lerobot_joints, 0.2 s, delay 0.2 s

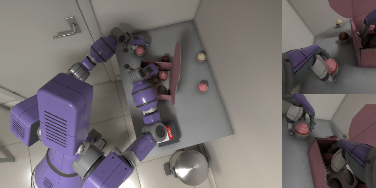R joints 83 10 -63 83 17 -90 68, 598 13 40, 0 0 -100, 98 -19 0, 40, tips 15 19 124, 23 74 126, 6 74 125, -10 42 59. L joints 80 16 -24 55 46 -67 -16, 687 153 30, -6 -12 -99, -90 44 0, 68, tips 15 -6 125, 24 -88 126, 6 -88 125, -10 -40 66. Torso joints 398. Base. Camera 230 -224 1250, 20 16 -97, 63 -78 0
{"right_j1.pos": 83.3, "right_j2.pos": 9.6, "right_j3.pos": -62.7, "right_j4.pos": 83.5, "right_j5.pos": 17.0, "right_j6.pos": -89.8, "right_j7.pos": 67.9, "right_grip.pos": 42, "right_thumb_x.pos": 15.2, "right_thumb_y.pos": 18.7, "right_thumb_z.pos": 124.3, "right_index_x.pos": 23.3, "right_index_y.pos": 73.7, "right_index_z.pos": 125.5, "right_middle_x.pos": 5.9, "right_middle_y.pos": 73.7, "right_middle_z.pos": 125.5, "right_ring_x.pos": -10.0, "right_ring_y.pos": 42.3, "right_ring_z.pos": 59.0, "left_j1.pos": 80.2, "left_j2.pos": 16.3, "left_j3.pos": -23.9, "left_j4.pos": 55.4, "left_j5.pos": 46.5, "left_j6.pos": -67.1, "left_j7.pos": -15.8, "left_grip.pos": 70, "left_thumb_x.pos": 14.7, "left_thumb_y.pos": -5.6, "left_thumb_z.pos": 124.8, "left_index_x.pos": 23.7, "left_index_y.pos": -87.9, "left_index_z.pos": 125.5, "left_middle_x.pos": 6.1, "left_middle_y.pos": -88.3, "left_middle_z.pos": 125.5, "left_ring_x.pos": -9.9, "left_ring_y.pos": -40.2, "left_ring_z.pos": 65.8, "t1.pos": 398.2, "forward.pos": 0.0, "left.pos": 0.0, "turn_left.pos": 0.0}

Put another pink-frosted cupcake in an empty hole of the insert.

{"right_j1.pos": 82.9, "right_j2.pos": 9.5, "right_j3.pos": -62.9, "right_j4.pos": 83.0, "right_j5.pos": 16.6, "right_j6.pos": -89.2, "right_j7.pos": 68.0, "right_grip.pos": 37, "right_thumb_x.pos": 15.1, "right_thumb_y.pos": 19.8, "right_thumb_z.pos": 124.2, "right_index_x.pos": 23.3, "right_index_y.pos": 72.6, "right_index_z.pos": 125.5, "right_middle_x.pos": 5.9, "right_middle_y.pos": 72.6, "right_middle_z.pos": 125.5, "right_ring_x.pos": -10.0, "right_ring_y.pos": 41.8, "right_ring_z.pos": 59.4, "left_j1.pos": 80.2, "left_j2.pos": 16.3, "left_j3.pos": -23.9, "left_j4.pos": 55.2, "left_j5.pos": 46.5, "left_j6.pos": -67.1, "left_j7.pos": -15.9, "left_grip.pos": 64, "left_thumb_x.pos": 14.7, "left_thumb_y.pos": -8.6, "left_thumb_z.pos": 124.8, "left_index_x.pos": 23.7, "left_index_y.pos": -83.9, "left_index_z.pos": 125.5, "left_middle_x.pos": 6.1, "left_middle_y.pos": -83.3, "left_middle_z.pos": 125.5, "left_ring_x.pos": -9.9, "left_ring_y.pos": -40.2, "left_ring_z.pos": 65.7, "t1.pos": 398.1, "forward.pos": 0.1, "left.pos": 0.1, "turn_left.pos": 0.0}
